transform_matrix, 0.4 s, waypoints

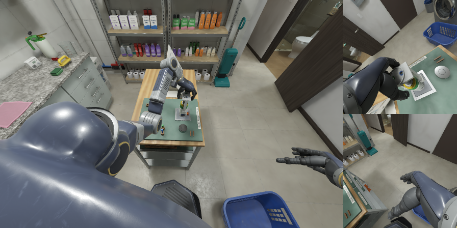R 435 -262 300, 17 57 -80, 79 -57 -23, 96, tips 15 -12 123, 21 106 124, 4 106 125, -13 107 122, -28 104 102. L 590 235 203, -3 5 -100, -51 86 6, 69, tips 15 -4 124, 24 -89 125, 7 -89 125, -10 -40 67, -22 -39 60. Head 32 53. Camera 101 33 728, 50 32 -80, 53 -85 -1
right matrix: 0.589 0.790 0.172 0.435 0.595 -0.568 0.569 -0.262 0.547 -0.233 -0.804 0.300; gripper: 0.096; thumb: 0.015 -0.012 0.123; index: 0.021 0.106 0.124; middle: 0.004 0.106 0.125; ring: -0.013 0.107 0.122; little: -0.028 0.104 0.102
left matrix: -0.857 -0.514 -0.026 0.590 -0.515 0.856 0.054 0.235 -0.005 0.060 -0.998 0.203; gripper: 0.069; thumb: 0.015 -0.004 0.124; index: 0.024 -0.089 0.125; middle: 0.007 -0.089 0.125; ring: -0.010 -0.040 0.067; little: -0.022 -0.039 0.060
head: 0.558 0.929

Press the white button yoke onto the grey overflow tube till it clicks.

right matrix: 0.589 0.790 0.172 0.436 0.595 -0.567 0.569 -0.262 0.547 -0.233 -0.804 0.300
left matrix: -0.859 -0.511 -0.033 0.589 -0.512 0.858 0.048 0.234 0.004 0.058 -0.998 0.222; thumb: 0.015 -0.005 0.124; index: 0.023 -0.088 0.126; middle: 0.006 -0.088 0.125; ring: -0.010 -0.042 0.071; little: -0.021 -0.039 0.060
